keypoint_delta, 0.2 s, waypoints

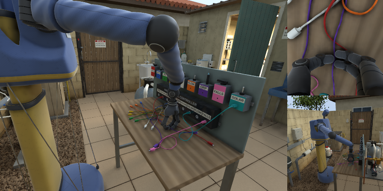R 194 548 879, 0 100 1, 84 0 55, 0, tips 0 -14 159, 15 9 160, -15 8 160. Base. Camera 550, 1 33 94, 100 -2 0

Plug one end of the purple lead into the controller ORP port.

R500501500t500505500i500495500m500495500 B500500500
